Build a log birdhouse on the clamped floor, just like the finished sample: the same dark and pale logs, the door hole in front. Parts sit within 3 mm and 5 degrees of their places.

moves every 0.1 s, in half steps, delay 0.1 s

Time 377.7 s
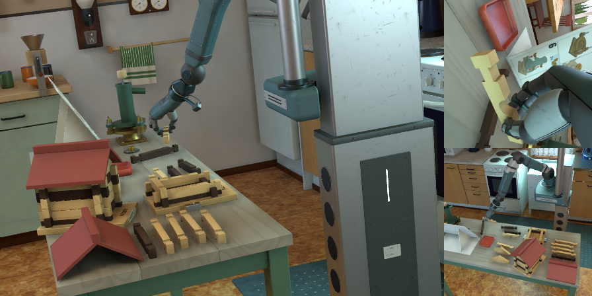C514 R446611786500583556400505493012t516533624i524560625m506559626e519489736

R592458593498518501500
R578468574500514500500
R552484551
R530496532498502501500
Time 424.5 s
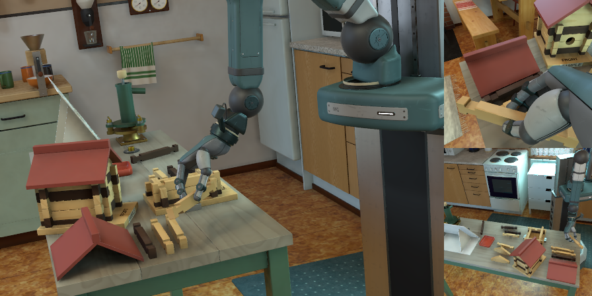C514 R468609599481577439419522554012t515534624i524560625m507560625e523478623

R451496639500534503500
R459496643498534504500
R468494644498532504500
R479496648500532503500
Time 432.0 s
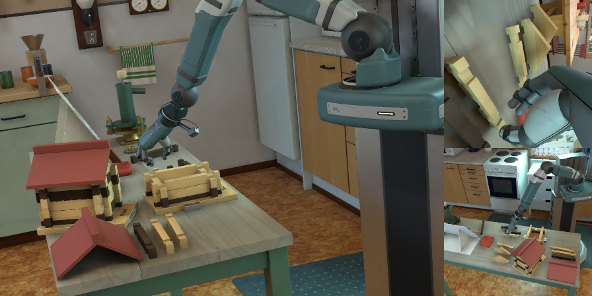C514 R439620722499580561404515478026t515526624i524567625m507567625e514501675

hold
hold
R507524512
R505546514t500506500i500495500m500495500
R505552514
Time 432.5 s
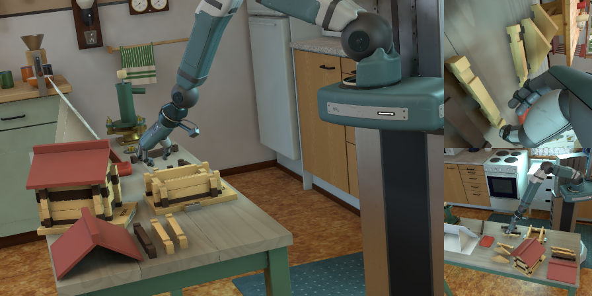C514 R439624722499580560404515478026t515526624i524567625m507567625e512504676

R507544512i500495500m500495500
R509526511t500505500i500495500m500495500
Rt500504500i500495500m500495500
Rt500501500i500499500m499500500
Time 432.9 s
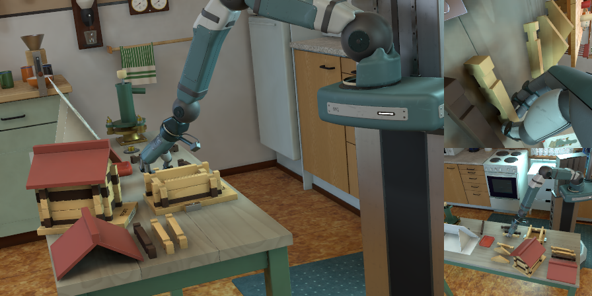C514 R439631722499580560404515478014t515532625i524561626m507561626e510509677

Rt500505498i499499499m499499499
Rt501510497i499497499m499497498
Rt501511496i499495498m500495497
Rm500495498
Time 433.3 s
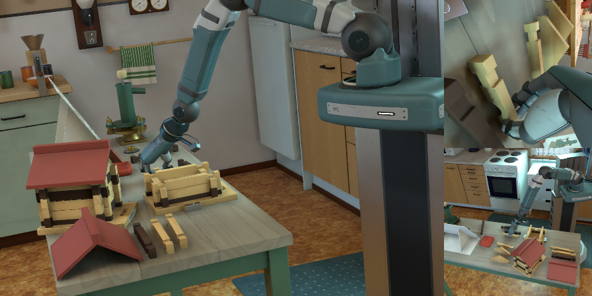C514 R439631722499580560404515478013t515533624i524561626m506561625e510509677

Ri499494498m500494498
Rm500495498
R508500514
hold
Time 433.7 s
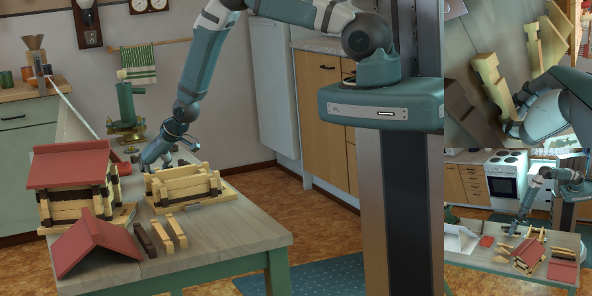C514 R439631722499580560404515478012t516533624i524560625m507560625e510509677

hold
hold
R510472510
R514442505500498503500
R528418484499498506500
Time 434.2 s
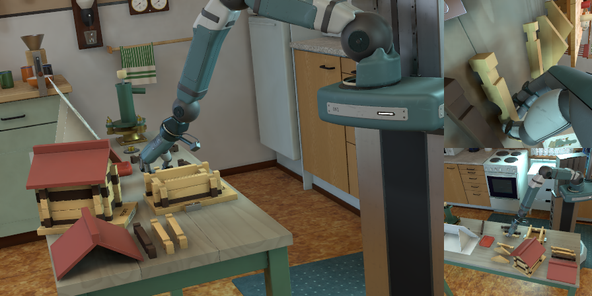C514 R439627722499580561404515478012t516533624i524560625m507560625e512504676

R545410463496500508500
R560418443495500509500
R570434430494500512500
R578450424494500515500
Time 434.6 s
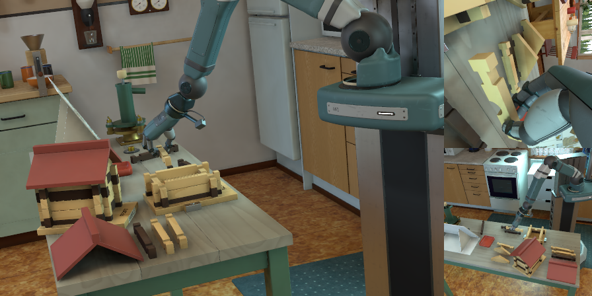C514 R447609710494580560403509478012t516533624i524560625m507560625e522485667

R587462423494500515500
R592474423493500513500
R592486426493500513500
R583510441493500513500
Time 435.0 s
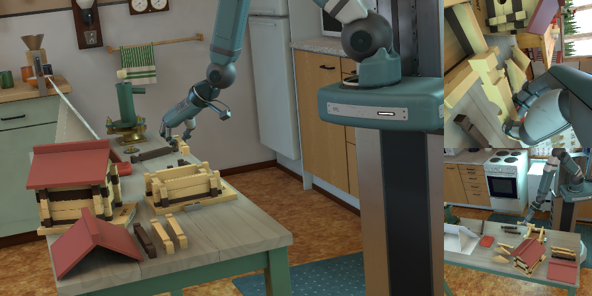C514 R463601690485581556402497479012t516533624i524560625m507560625e531474658

R567532458493498511500
R544544481
R524544499497498502500
R513530510
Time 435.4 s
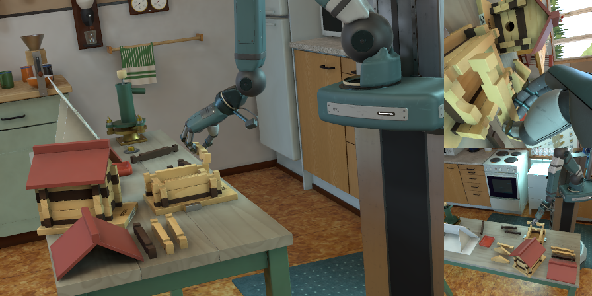C514 R473607680480582554403491478012t516533624i524560625m507560625e525478658

hold
hold
hold
R507504515501496494500t500509498
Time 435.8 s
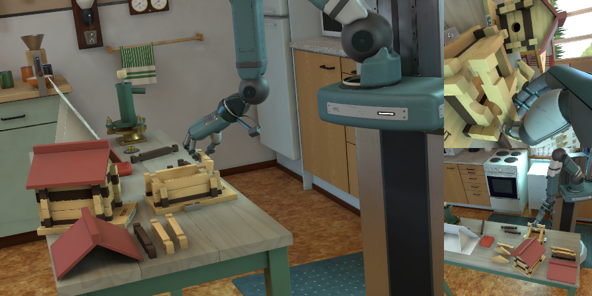C514 R474609680480582554403490478012t516533624i524560625m507560625e524479659

R505508514501492489500
R504508512502490486500
R504506512502490486500
R505506514501494492500
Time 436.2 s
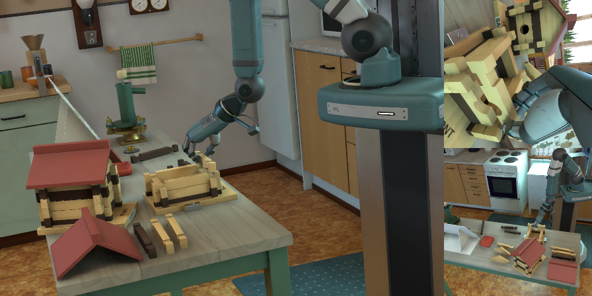C514 R473611679485582555404500473012t515533624i523560625m507560625e525478658

R507508515
R507512515
R507514515
R507514515
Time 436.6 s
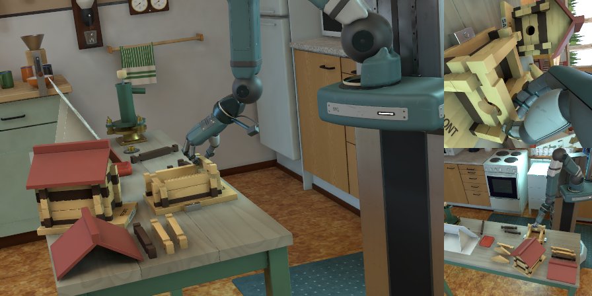C514 R473613679485582555404501472012t515533624i523560625m507560625e523480658

R507512515
R507510515
R507510515
hold
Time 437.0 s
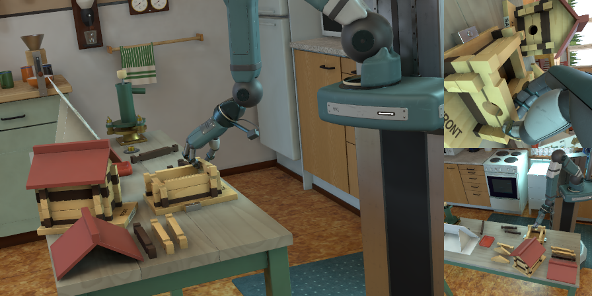C514 R473615679485582555404501472012t514533624i523560625m507560625e522481659

hold
hold
R508498517
R508490517
R507486515
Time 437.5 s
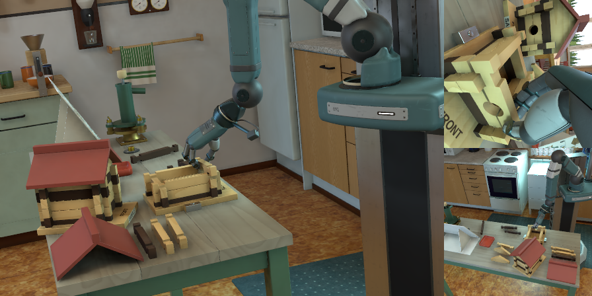C514 R473614679485582555404501472012t514533624i523560625m507560625e523481658

R507488515
hold
R508500517
hold
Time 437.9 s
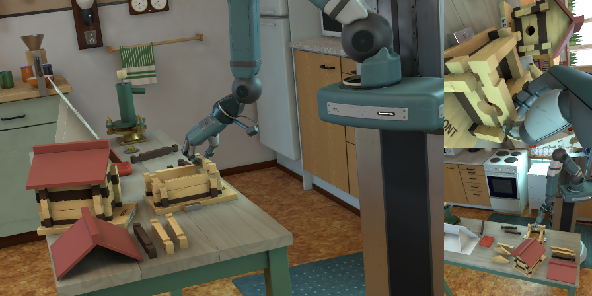C514 R473612679485582555404501472012t515533624i523560625m507560625e524479658

hold
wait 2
R507498515499502506500
R508496514499502511500
R508500514499502508500
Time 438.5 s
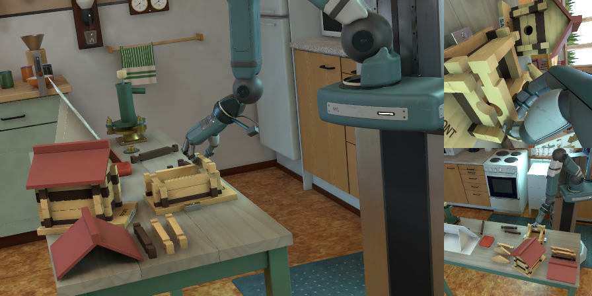C514 R473611679483582555404498473012t515533624i523560625m507560625e524479658

R508506517t502510497
R508510517
R507512515
R507512515
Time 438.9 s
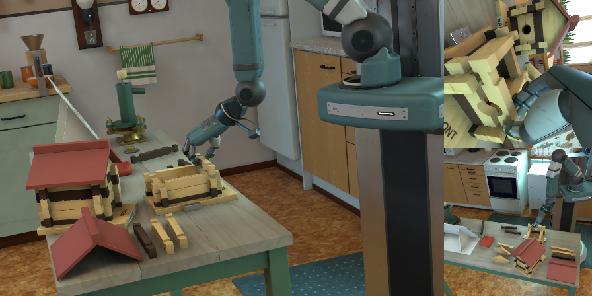C514 R473613679482582555404496474012t515533624i523560625m507560625e522481659

R507512515
R507510515
R507508515
R507506515
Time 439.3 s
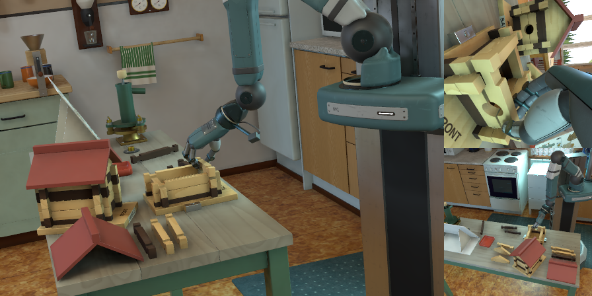C514 R473615679482582555404496474012t515533624i523560625m507560625e520483659

hold
hold
Rt501505499i500498499m500498499
Rt500499500i500499500m500499500
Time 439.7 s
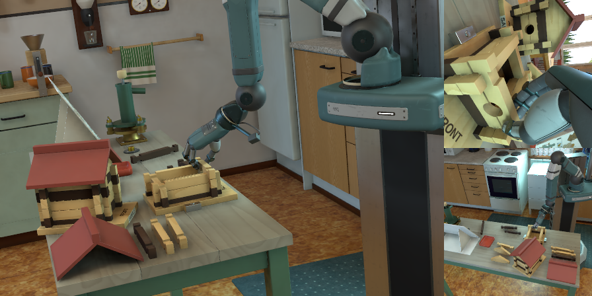C514 R473615679482582555404496474012t515533624i523560625m507560625e520483659

Rt500498500i500502500m500502500
Rt500496500i500504500m500504500
Rt500495500i500507500m500506500
Rm500505500
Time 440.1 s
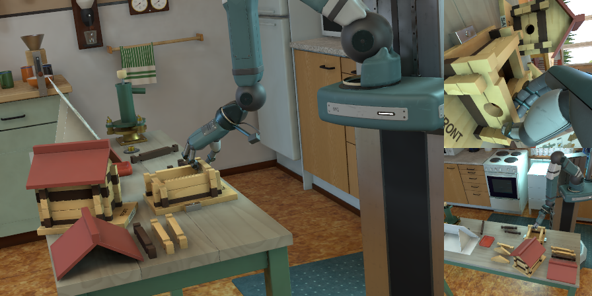C514 R473615679482582555404496474020t515529624i524564625m507564625e520483659

hold
hold
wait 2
R505488516
R503464518
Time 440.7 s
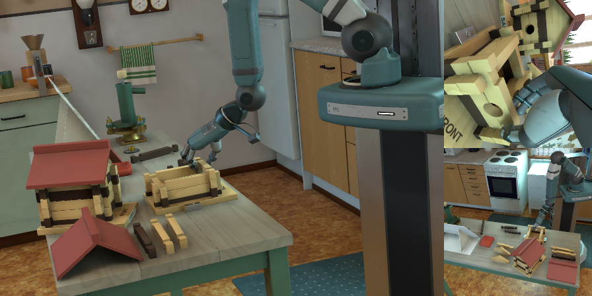C514 R473615679482582555404496474026t515527624i524567625m507567625e521482659

R485454527497500500500
R455462540496502495500
R422482553494502492500
R399504563493504491500
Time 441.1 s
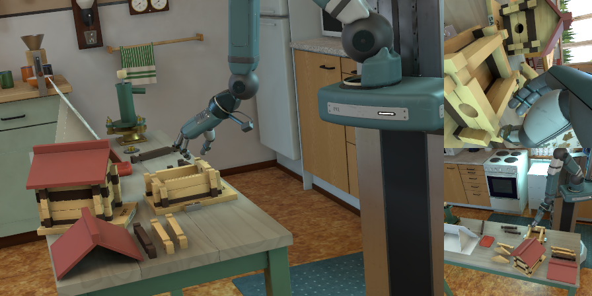C514 R465607682485583554403498475026t515527624i524567625m507567625e526477657

R390520567491504492500
R386526568491504492500
R388530567491504492500
R388532567491504492500
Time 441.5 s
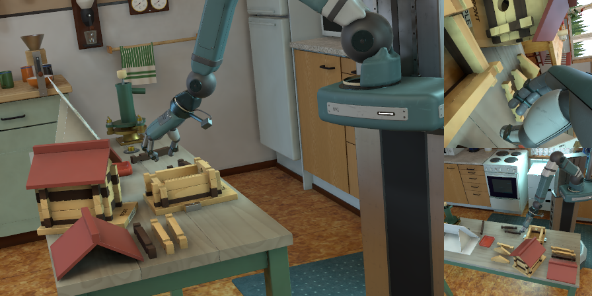C514 R441611693493587549402504479026t515527624i524567625m507567625e516489662

R391532565491504492500
R392530563492504493500
R409528556494502495500
R433528544495502496500
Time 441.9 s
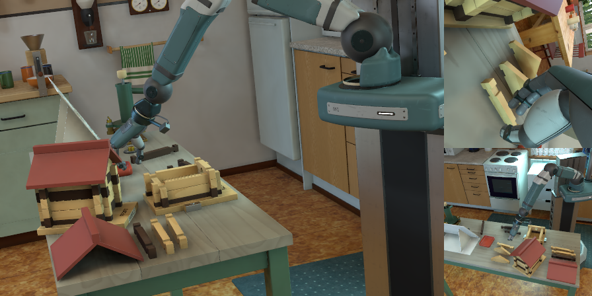C514 R417617705501590544402510482026t515527624i524567625m507567625e506508667

R462520529
R488510517
hold
R507502509498498501500
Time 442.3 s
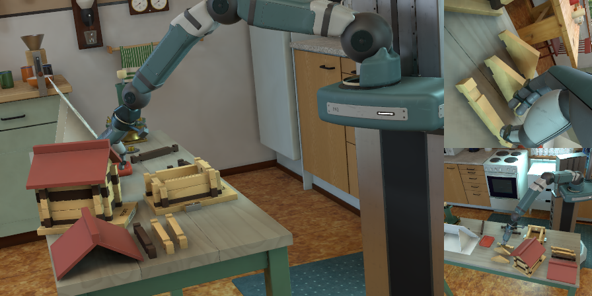C514 R410621708503590543402512483026t515527624i524567625m507567625e503515668

R507502512
hold
R508514514
R509534515
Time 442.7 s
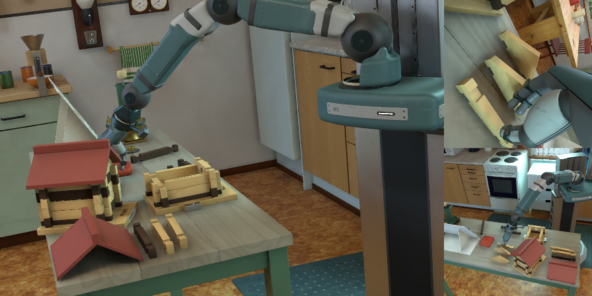C514 R410621708503590543402512483026t515527624i524567625m507567625e503516668

R509548515t500506500i500495500m500496500
R508548514
R509536511i500495500m500496500
Rt500505500i500495500m500496500
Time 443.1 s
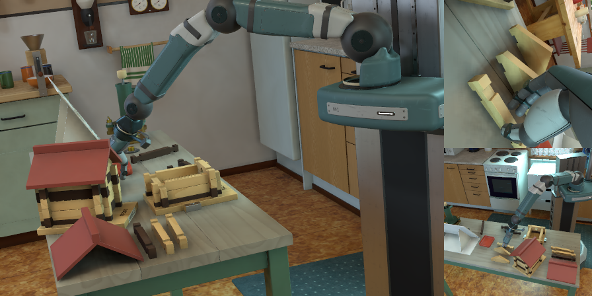C514 R410630708504590543402512483017t515531624i524563625m507564625e501523669

R507504512i500495500m500496500
Rt500499500i500500499m500495500
Rt501502499i500498499m499500500
Rt501507498i499497499m499499499
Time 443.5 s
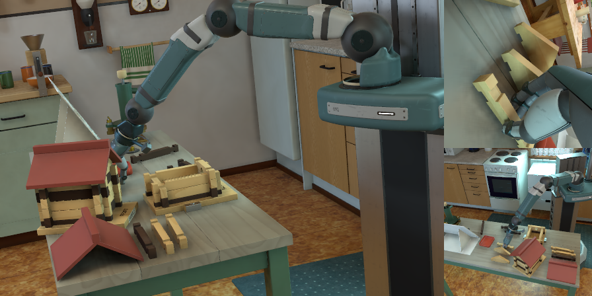C514 R410631708503590543402512483014t515531625i524561625m507560625e501523669

Rt501512497i499495499m500498499
R507484509498498501500t501513496i499494498m500496498
R509452508t501511497
R514414502
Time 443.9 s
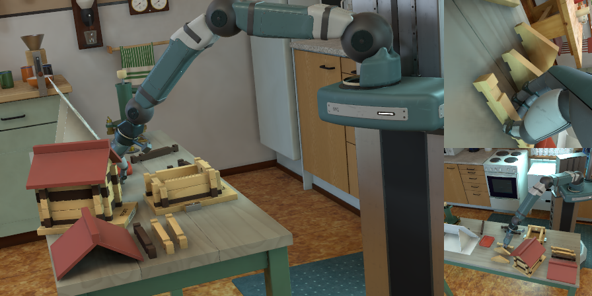C514 R410629708503590543402512483012t515534624i524561625m507561625e502519669

R523388487498498501500
R533382467498496504500
R544390448498494504500
R557406433498492504500
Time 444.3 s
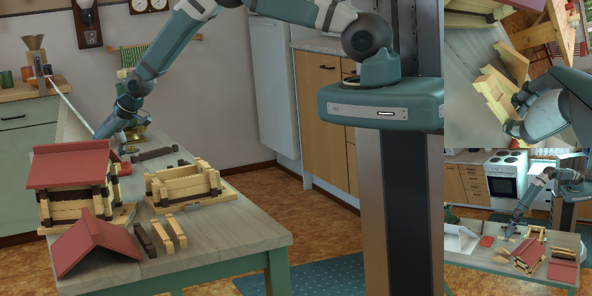C514 R414606701500590543402510481012t514534624i524560625m506561625e510497663

R568422424495492504500
R577440417495492504500
R585456414496490505500
R587482417496490505500
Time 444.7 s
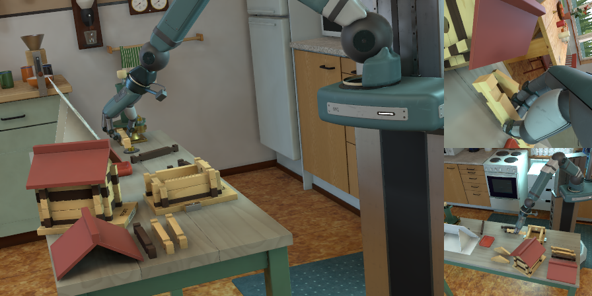C514 R428590682495590542403506475012t514534624i524560625m506561625e524478653

R583514428495492504500
R568552447495494504500
R548586468497496502500
R529594488497496500500
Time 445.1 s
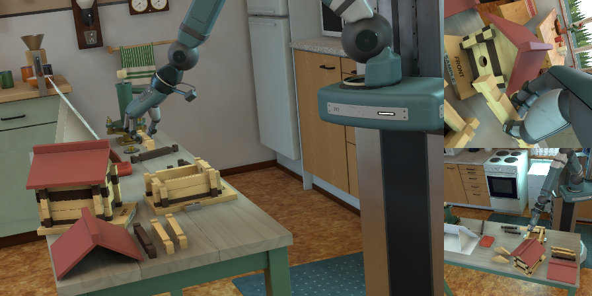C514 R442596666489591540404501470012t514534624i524560625m506561625e526475648

R516580501
R509550508498498501500
R507522512
hold
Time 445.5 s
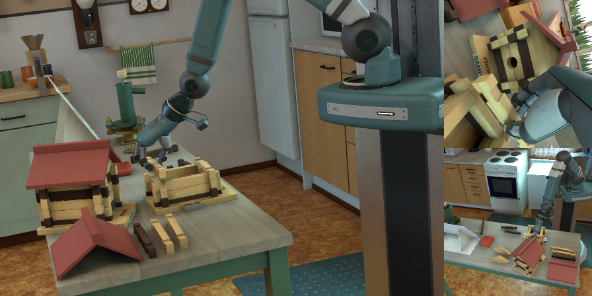C514 R445610663488591540405501469012t514534624i524560625m506561625e519481649

hold
hold
R503502513
R501502514
R501500514
